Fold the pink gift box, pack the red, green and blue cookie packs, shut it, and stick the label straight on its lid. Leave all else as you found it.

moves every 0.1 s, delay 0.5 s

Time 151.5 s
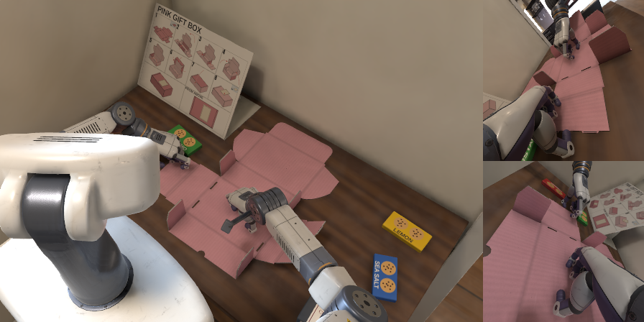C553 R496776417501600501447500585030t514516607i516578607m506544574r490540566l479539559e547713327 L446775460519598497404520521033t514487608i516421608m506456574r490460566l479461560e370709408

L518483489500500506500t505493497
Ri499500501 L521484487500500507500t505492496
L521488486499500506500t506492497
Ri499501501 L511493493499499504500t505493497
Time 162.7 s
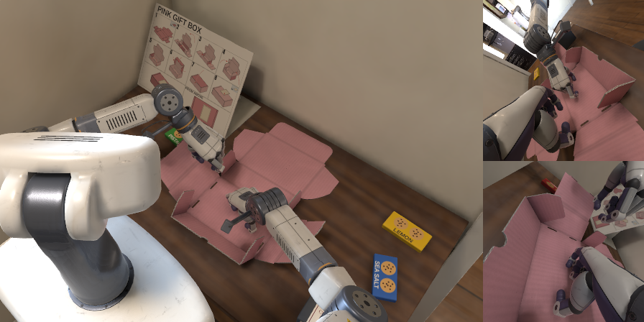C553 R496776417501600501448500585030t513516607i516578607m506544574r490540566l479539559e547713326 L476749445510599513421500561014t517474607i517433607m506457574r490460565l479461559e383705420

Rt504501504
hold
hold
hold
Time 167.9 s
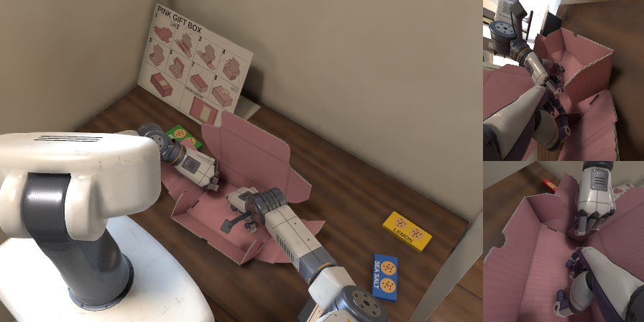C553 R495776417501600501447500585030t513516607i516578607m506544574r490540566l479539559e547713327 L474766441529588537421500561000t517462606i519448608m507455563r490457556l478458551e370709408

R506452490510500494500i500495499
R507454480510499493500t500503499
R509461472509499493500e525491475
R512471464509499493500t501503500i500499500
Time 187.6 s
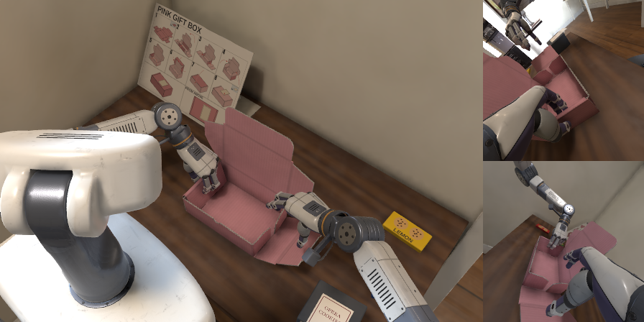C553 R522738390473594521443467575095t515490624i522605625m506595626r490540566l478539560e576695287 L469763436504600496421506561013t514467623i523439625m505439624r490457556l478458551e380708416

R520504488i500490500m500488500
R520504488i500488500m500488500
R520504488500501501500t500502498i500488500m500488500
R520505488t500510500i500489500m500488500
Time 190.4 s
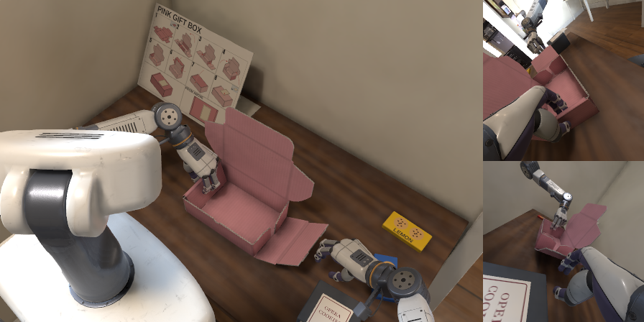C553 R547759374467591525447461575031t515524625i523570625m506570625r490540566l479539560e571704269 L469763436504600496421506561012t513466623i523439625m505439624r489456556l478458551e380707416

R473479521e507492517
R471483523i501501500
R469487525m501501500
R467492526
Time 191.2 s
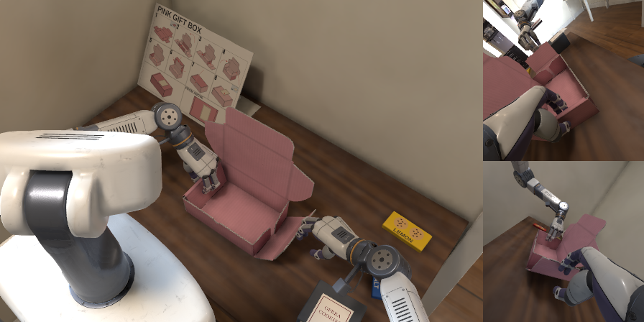C553 R534747384465590527448457574031t515524625i523570625m506570625r490540566l479539560e573702276 L469763436504600496421506561012t513466623i523439625m505439624r489456556l478458551e380708416

R486508514502495499500t500496500i500503500m500505500e494506517
R486509512502495499500i500503500m500503500
R487511513502495498500t500496500i499506500m500504500
R490516514501496498500
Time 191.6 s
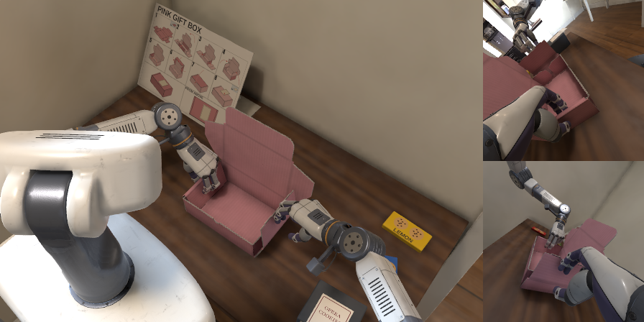C553 R522745393464589527448457574032t515524625i524570625m507570625r490540566l479539560e573703286 L469763436504600496421506561012t513466623i523439625m505439624r489456556l478458551e380708416

R494520515500496496500i500507501
R496520513498496494500i500506501
R496519508495495490500m499501501
R495517505493494487500i500499500
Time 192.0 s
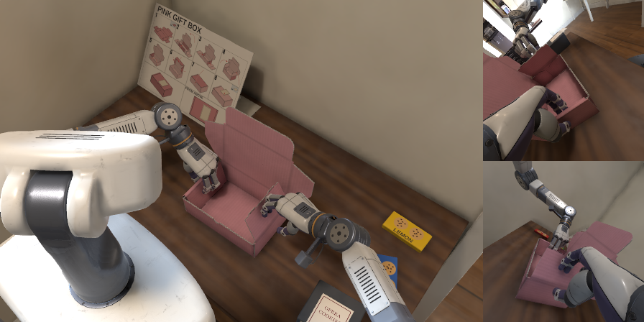C553 R516748399464589528443455569038t515520624i524572625m507574625r490540566l479539560e570706293 L469763436504600496421506561012t513466623i523439625m505439624r489456556l478458551e380708416

R495516503491493485500i500497500
R495515502490492484500m500501501e501479531
R496513502489493484500t500503500i500496500
R498510501491495487500t501508499m500496499r500500499l500500499
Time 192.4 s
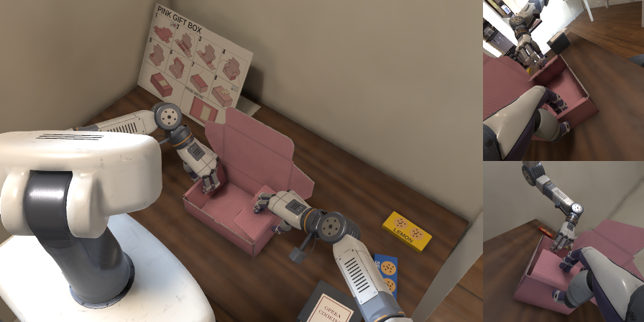C553 R512754403466590526437458565044t515518624i523578625m507575625r490540566l479539560e566709300 L469763436504600497421506561012t513466623i522439625m505439624r489456556l478458551e380708416

R501507500492498490500r500500498l500500498
R502504499t500507499i500497500m500495499 Lt501469486
R503502499498500497500i500497499m500495499r500500498
R503501498i500496499l501500499
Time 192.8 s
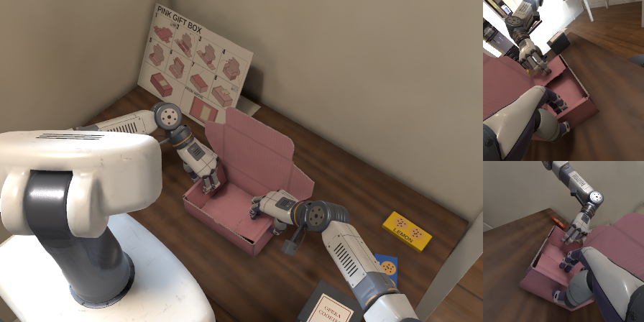C553 R511760404481597514426477563044t515518624i523577626m506577626r490540566l479539560e566703309 L469763436504600496421506561012t513466623i522439625m505439624r489456556l478458551e380708416

R504501498t500504499i500496499m500495499
R504501498
R504501498t500503500
R504501498
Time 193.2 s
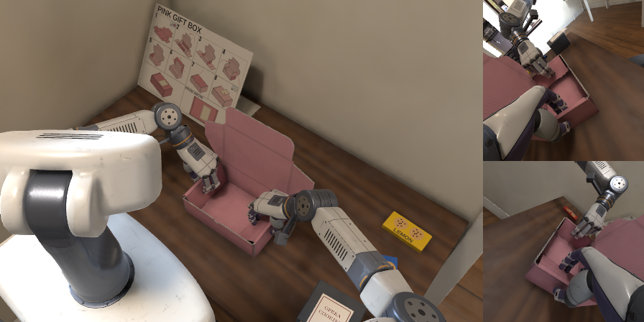C553 R511763404495600504421494561037t515523624i523574626m506575625r490540564l478539558e566698317 L469763436504600496421506561012t513466623i522439625m505439624r489456556l478458551e380708416

R505501498t500503500
R505501497m500495500
R505501498
R504501498t500501500m500495499
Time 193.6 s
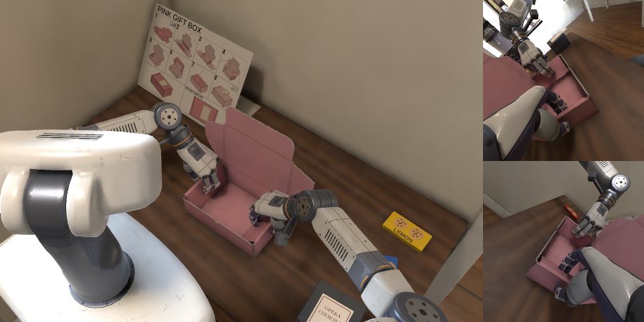C553 R512763403496600504421495561032t515526623i523573625m506573625r490540563l479539557e566698316 L470763436504600496421506561012t513466623i522439625m505439624r489456556l478458551e380708416

hold
Ri500497500
hold
Ri500497500
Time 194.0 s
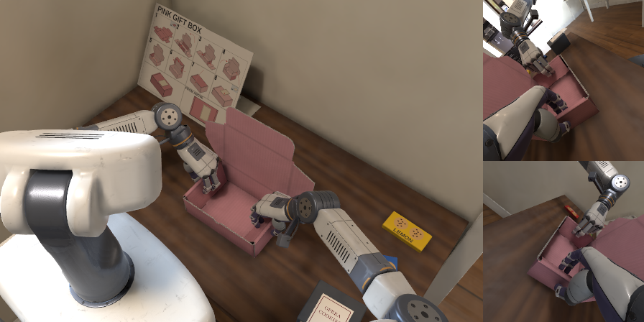C553 R513763402496600504421495561029t515529623i523572625m506573625r490540563l479539557e567698315 L470763436505600496421506561012t513466623i522439625m505439624r489456556l478458551e380708416

hold
hold
hold
hold
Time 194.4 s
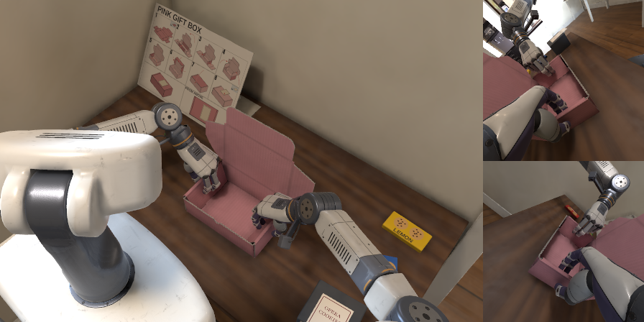C553 R514763402496600503421495561027t515530623i523572625m506572626r490540563l479539557e567698315 L470763436505600496421506561012t513466623i522439625m505439624r489456556l478458551e380708416

hold
hold
Rt500502500i500496500m500495499
hold
Ri500496499m500495499
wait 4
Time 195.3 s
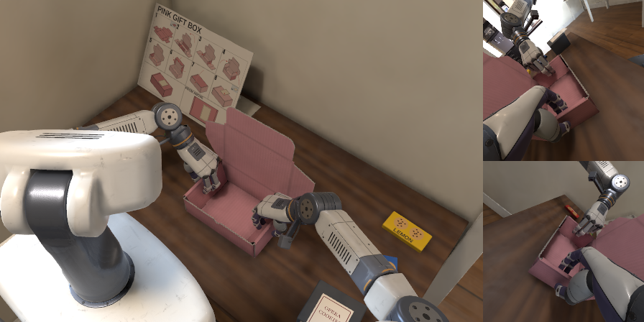C553 R514763402496600503421495561026t515530623i524572625m506571625r490540563l479539557e567698315 L470763436505600496421506561012t513466623i522439625m505439624r489456556l478458551e380708416

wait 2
Rt500502500i499496500m500495499
hold
Rm500495499
Rt500502499i500495499m500494499
Rt500503499i500494499
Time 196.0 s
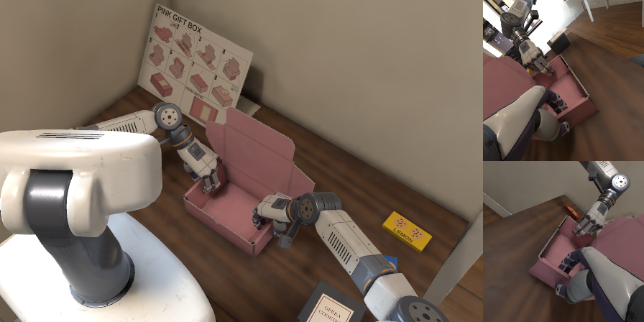C553 R514763402496600503421495561023t515532623i524570625m506570625r490540563l479539557e567698315 L470763436505600496421506561012t513466623i522439625m505439624r489456556l478458551e380708416

Rt500504499m500493498r500501499
Rt500505499i499494499l500501499
Rt501507499m500493498
Rt501508498i499494499m499493498r500500499
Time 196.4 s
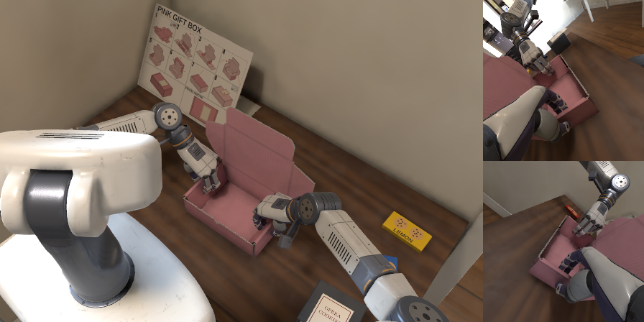C553 R514763402496600503421495561021t515533623i523569626m506569625r490540563l479539557e567698315 L470763436505600496421506561012t513466623i522439625m505439624r489456556l478458551e380708416

Rt501509497i499493498m499492497l500500499
Rt501510497i499492498m499492497r500500499
Rt501511496m500491497l500500499
Rt501512496r500500499
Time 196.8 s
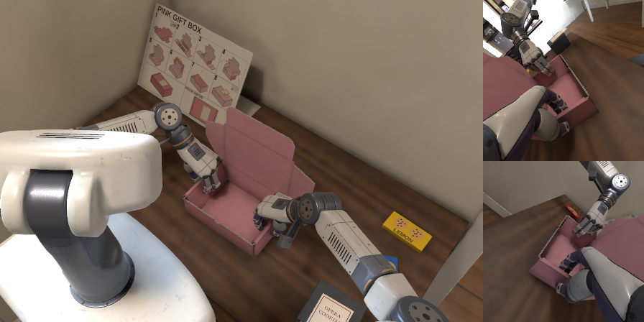C553 R514763401496600503421495561016t515535623i523566625m507566625r490541562l479540556e567698315 L470763436505600496421506561012t513466623i522439625m505439624r489456556l478458551e380708416

Rt501514495i499492498m500491497
Rt501515494i499491497m499490496r500501499l500500499
R503500502501500502500t502516494i499490497m499489496 L501504503499501499500
R508500504503501505500 L505503506497501496500
R513500506506501507500t502518493i499489497m500488495r499500499 L511502510495501493500
R517501507507502508500t502519493l501501499 L515501512494501492500
R521501509507502509500t502520492i499488497m499487495r500500499 L519501515493501492500
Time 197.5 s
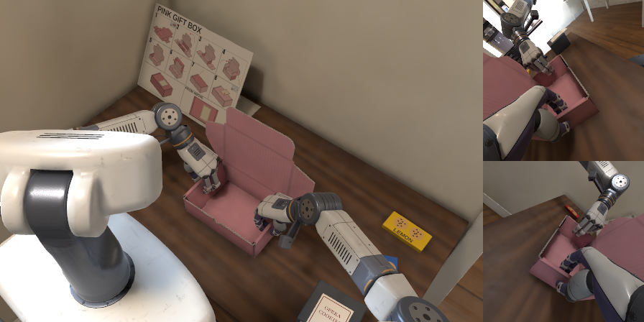C553 R514763402496600503421495561013t515536623i523564625m507564625r490541561l478540555e567698314 L470763436505600496421506561012t513466623i522439625m505439624r489456556l478458551e380708416

R523501511507502509500t502521491i498488496m499487494r500500499 L522501516493502492500t502471486i499517493m501516491
R524500512505502507500 L525500517495502493500
R524500513t503522491i498487495m499486493r500500499l500500499 L527500516497503496500
R523499513501502501500e497498509 L528500516t500474488i497515494m498514493
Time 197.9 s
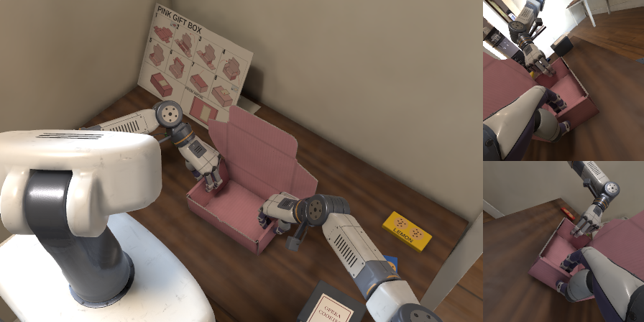C553 R517763403490599508422487561012t515536623i523564625m507564625r490542560l478540554e567700312 L472763437510599492422513561012t513466623i522439625m505439624r489456556l478458551e382709416

R522499514t504523490i499487495m499485493r500501499e498495511 L528500515500502500500
R519499513501502500500t504524489 L525499513501502500500
R515500510 L520499510
R508499507t504525488i498489496r500500499l500500499 L514499507500501499500
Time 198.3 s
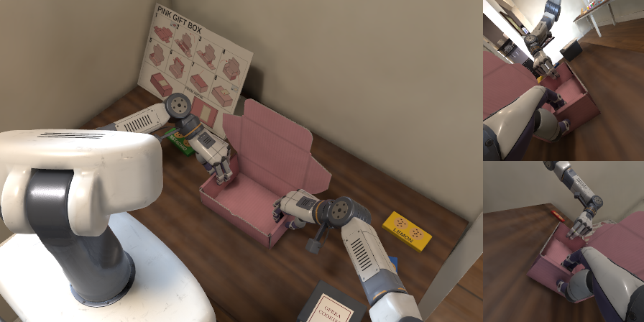C553 R525763407480597516425475562010t515538622i523563625m506563625r490542559l479541553e565705309 L481763443519597484425525561007t514463622i525441624m507441623r489456556l478458551e392713418

R503499504
Rt504525488i498489496m500488494
Rt504526487i498488495m500487493r500501499l500501499
Lt502475488i497511495
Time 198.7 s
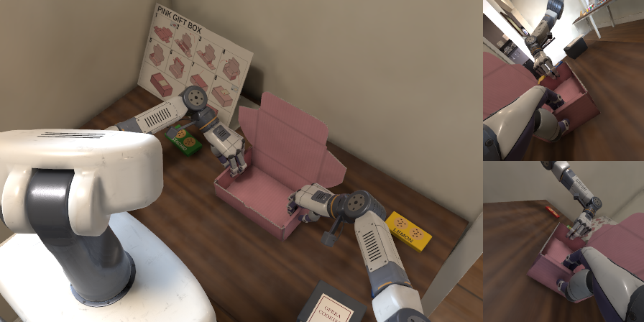C553 R534763412480597517427474563004t515540622i523559624m506559624r490543558l478541553e565704312 L490763449519597483427525563004t513462622i524443624m505443622r489456556l478458551e405713421

R497500501499500499500 L501500498501501500500
R496501502496500496500 L502502498504500504500
R496503502493500492500 L503504497508500508500
R495504503490500489500 L504505497510500511500
R495507503490499489500 L503508497510500511500
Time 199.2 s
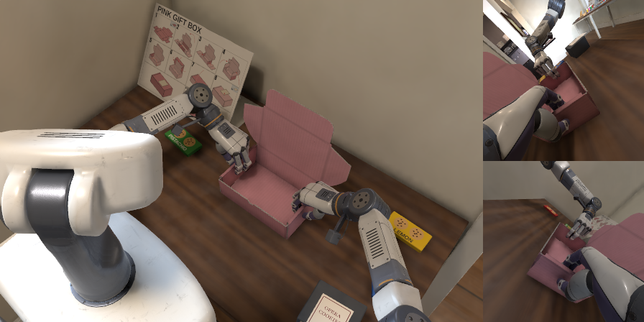C553 R536763413480597517427474563004t515540622i523559624m506559624r490542557l478541552e564704313 L492763451519597483427526563004t513462622i524443624m505443622r489456556l478458551e410713422

R496512502493499492500 L502513498506500508500
R497516501t504527486m499488494 L501518499
R498520500498500499500 L501521500t506472486m501509496
R499523500 L500524500
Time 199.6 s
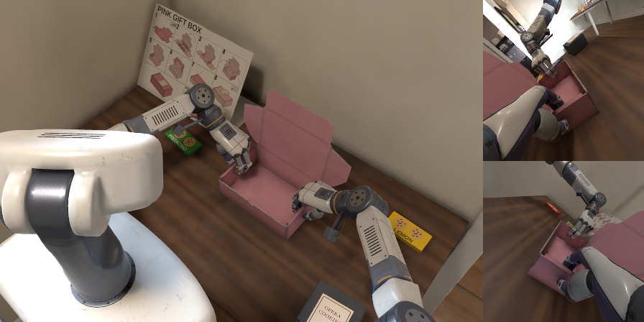C553 R536764413485598513426480564003t515540622i523559624m507559624r490543556l478542551e564702315 L492764450514598488426519564004t513462622i522443623m505443622r489456556l478458551e410712422

R499523500 L500524500
hold
hold
hold
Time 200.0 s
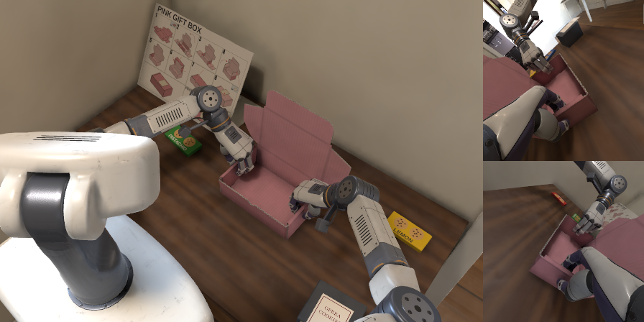C553 R536764413496600505425493565003t515540622i523558623m507558623r490543556l478542551e564698320 L493764450505600497424506565004t513462622i522444623m505444621r489456556l478458551e410711423

hold
R499522500t503520491i499491497m499491497r500500499 L500523499t504480492i499508498m499506499
R499523500t502513495i499495499m499494499 Lt503487496i500504499m499502500
R499525500t502509498i500497500m499497500 L500525500t503491498i500502500m500501501
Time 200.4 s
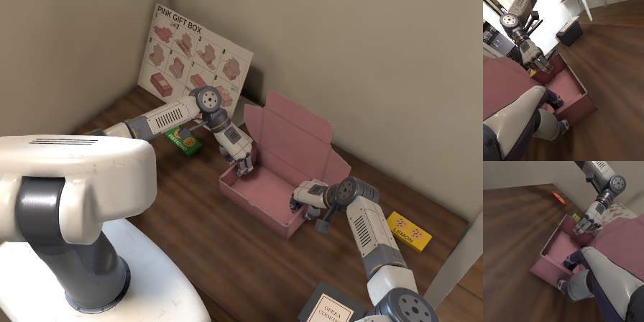C553 R536764413495600506425493565003t515540621i523558623m507558622r490543556l478542551e563699320 L493765451506600498424506565003t514461621i522443623m506443621r489456556l478458551e411711423

R499526500t501507499i500499500m500498500 L500526500t502494499i501500500m500499501
R500526499t501505499i500501500m500499500 L499527500t502495499i500499500m500498501
R500527498t501505498m500501500 L498528501t501495499i500498500m500497501
R501527498t500504499i500502501m500501501 Lt501496499i500498501
R501526498t500504499m500502501 L497526501t501496499m500498501r500500502
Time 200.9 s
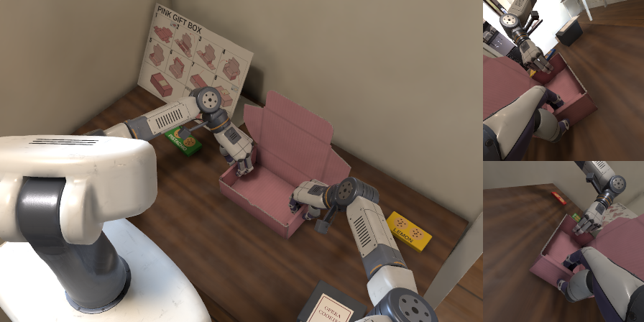C553 R536765413496600506425493565004t515539621i523558623m506558623r490543555l478542551e563699320 L493765450506600498424506565004t514462621i522443623m506443622r489456555l478458551e411712423

Rt500503500i500502501r499500502 Lt500496499i501498500r500500503
Rr499500503l501500501 Lt500497499i500499500
Rl501499501 Li500499500m500499500r500500504l501501501
Rt500503499r500499504
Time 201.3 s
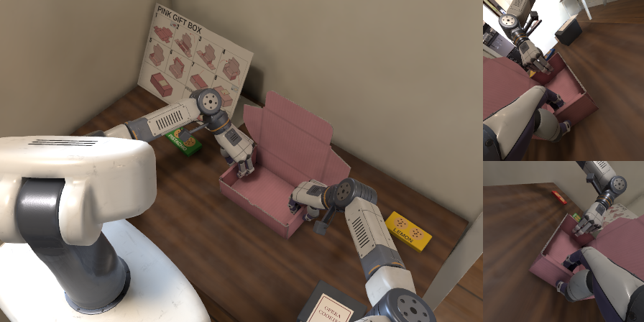C553 R536766414497600508424493565007t515536623i523558624m506558623r490543554l478542551e563699320 L493766450507600499425506566009t515466623i523442623m506441623r490457554l478458551e411712423

Rl501499501 Lr500501505
Rr500499505l501500501 Lt500497500l501500501
Rm500501500
Rt500504499i500499500m500499500l500500501 Ll501500501
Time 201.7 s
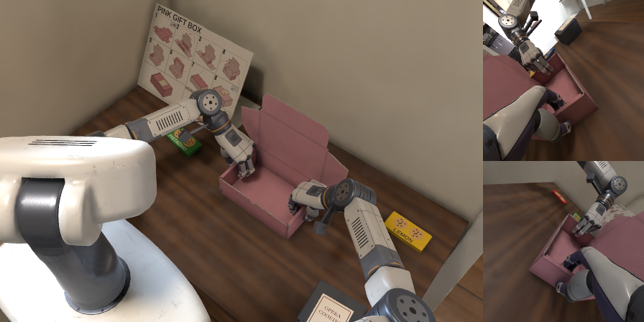C553 R535766414497600508424493565011t515534624i523561625m506560624r490543553l478542551e563700320 L494766450508600500425506566013t515467623i523440624m506439624r490457553l478458551e411712423

Rm500499500 Lt500496499
Lr500500506l500500501
Rl501500501
Rt500505499
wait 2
R501518497t500504499 L496519502
R501511497r500499506e501498501 L496511502t500497499
R501504498t500504499 L497505501t500497499
R500499499t500498501i501501501m500502501r500499509l500499504 L498499501r500501505l501501501e498494503
R499496499t500497501r500499509 L499496500
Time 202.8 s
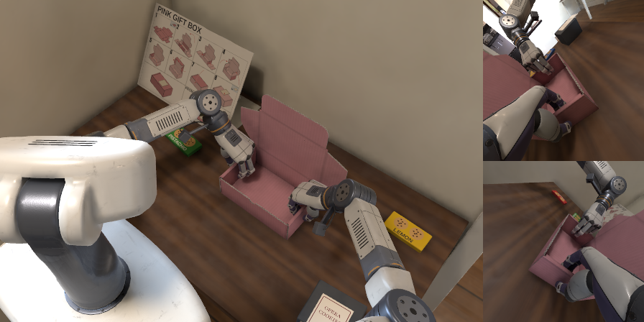C553 R536766414497600509424492565010t515534624i523560625m506559624r490542553l478541553e563700320 L494766450508600500425506566014t515468624i523440624m506439624r490458553l478459553e411712423

R499494500t500493501i501503500m500504501r500499507 L499494500
R500492499t500495500r500500504l500500502 L500492500t500500501i500499500r500500502l501500501
R500492499t500495500i500505500m500505500r500500502 L500491500t500505501i501496501m500496501l501501504
R500491500t500496500m500504500 L500491500t500508501i501494501m500495501r500503504l500500503
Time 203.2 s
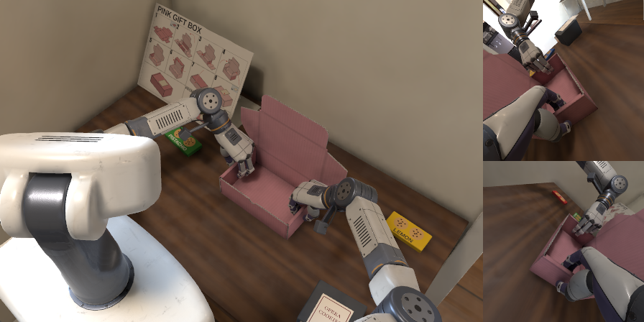C553 R536765413497600506424493565009t515536624i523560625m506559624r490542556l478541553e564698320 L493766450506600498425506566012t515466623i523440624m506439624r490457555l478459553e410712423

R500491500i500503500l501500501 L500492500r500503504l500500503
Rt500499500 L500494500l500500502
R500498500 Li500499500m500499500r500500502
Rl500499501 Ll500500501
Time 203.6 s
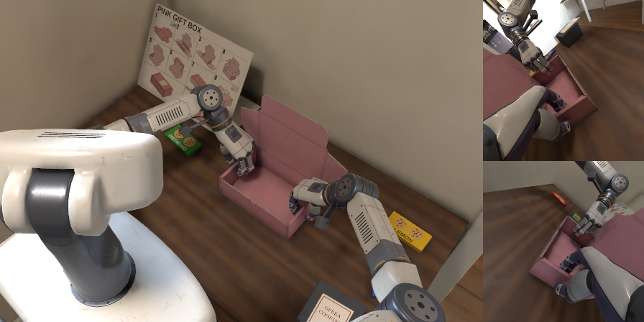C553 R536763413496600504424494565018t515530624i524563625m506563626r490540566l478540558e565697320 L493763450504600496425505565012t515466623i523439624m506438624r490458560l479460554e409710424

Lr500499501l500500501
Lr500499501
Lr500499501
hold
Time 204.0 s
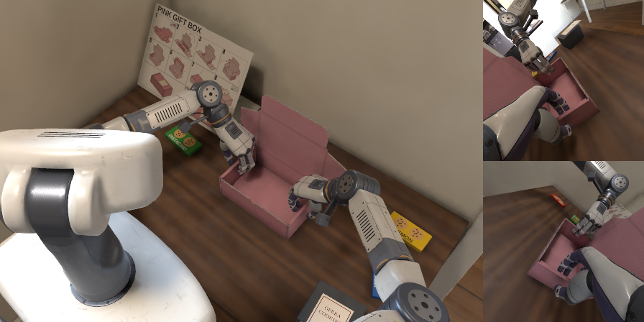C553 R536760413496600504424494565025t515527624i524566625m506567625r490540566l479540559e566695319 L493760450504600496424505565024t515473624i524434625m506434625r490461564l478460558e409709425

R498500498
L499502499
hold
L500501500
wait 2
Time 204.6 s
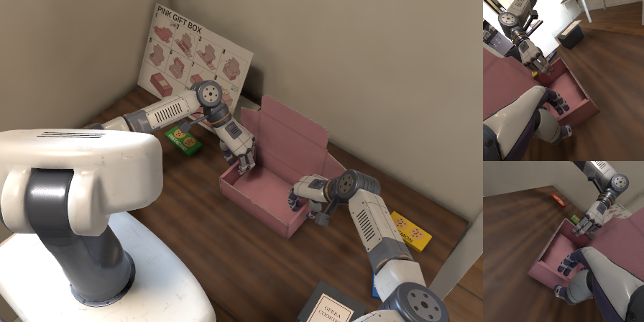C553 R536760413496600504424494565025t515527624i524567625m506567625r490540566l478539560e566695319 L493760450504600496424505565025t515473624i524434625m506433625r490460566l478460559e409709425

R499479499t500494500i500506500m500506500 L499478499t500507500i500493500m500493500
R500459496500499500500t500482500i500518500m500517500 L495456500t500518500i500481500m500482500
R509450488500496499500t500472500i500528500m500525500e517475490 L484450508501501500500t500529500i500471500m500474501
R520462479499492499500t500476500i500523500m500523500e517477483 L470464515501502501500m500477500
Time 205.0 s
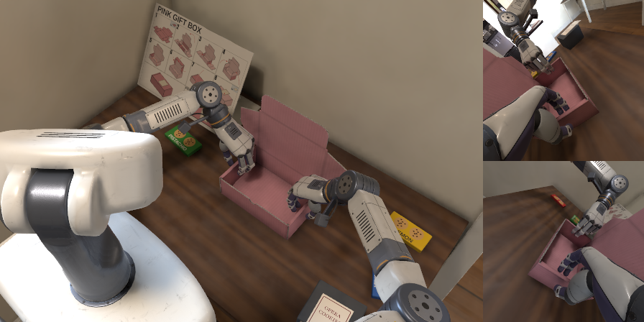C553 R535759413496600504424494565025t515527624i524567625m506567625r490540566l478539560e566695319 L493760450504600496424505565025t515473624i524434625m506433625r490460566l478460559e409709425

R533480472499490499500 L456482519
R542495468499489500500 L446495517500503501500m500495499
R546504464499489499500 L439503512500503501500
R546505463499489499500 L438504509501503501500
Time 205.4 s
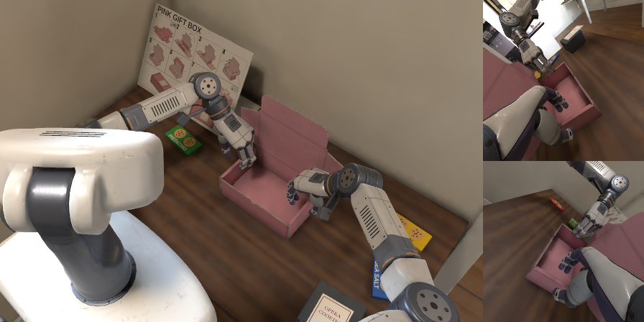C553 R535750412496600504424494565047t515516625i524579626m506578626r490540567l478539560e568692318 L492750450504600497424505565049t515485624i524421626m506421625r490460566l478460559e407707426

R547505463499489499500e508496480 L437504508501503501500
R547505464499489499500e507495483 L437504509
R547505465499489499500e506494486 L437504509500503501500
R546506466499489499500 L438505508500503501500
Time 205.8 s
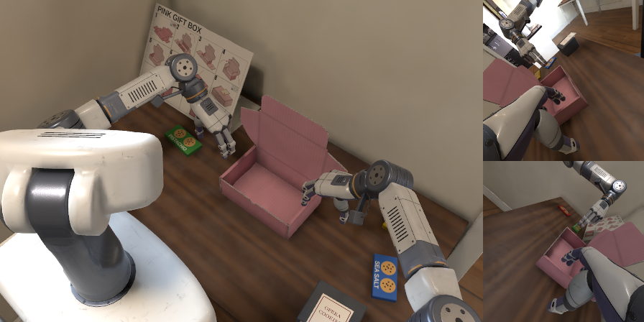C553 R546742403497600503417496556085t515497625i524596626m506596626r490540567l478539560e574686311 L477743456503600497426504567085t515503624i524403625m506403625r490460566l478460559e397702427

R544512467499489499500 L439504508501503501500
R541520468499489499500 L438505508501502501500e470473491
R528535478499491499500 L440509508501503501500e476474493
R516545488499493499500 L444517508
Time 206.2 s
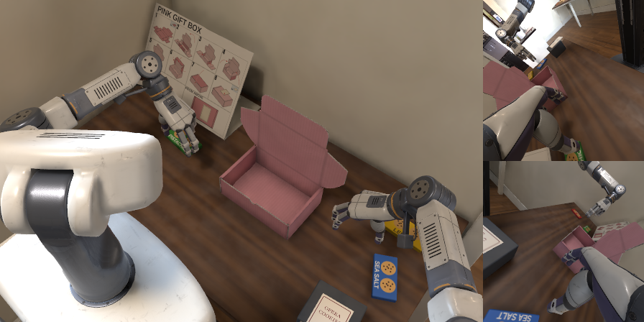C553 R566744387498600502409497542085t515496625i524597626m506597626r490540567l478539560e577685302 L450745460502600499429503570086t515504624i524403625m506403625r490460566l478460559e380696424

R505536496499495499500 L460534506500502501500
L477546504500502501500
L491538501
R500501500 L497517500
